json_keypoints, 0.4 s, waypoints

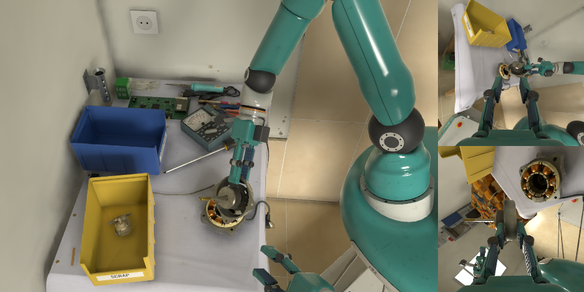R 319 -392 189, 60 40 -69, -77 6 -64, 23. L 453 -173 270, -10 -90 -42, -62 -27 73, 34. Camera 729 33 973, -42 -51 -75, -77 64 -1
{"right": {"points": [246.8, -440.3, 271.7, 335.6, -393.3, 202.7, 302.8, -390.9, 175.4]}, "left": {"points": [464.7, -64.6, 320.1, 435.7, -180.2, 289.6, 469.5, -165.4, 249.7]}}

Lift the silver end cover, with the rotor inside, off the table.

{"right": {"points": [282.5, -401.3, 294.3, 354.6, -346.4, 214.9, 339.9, -350.5, 201.3]}, "left": {"points": [478.6, -85.6, 271.9, 434.9, -200.5, 266.9, 472.4, -200.2, 227.5]}}
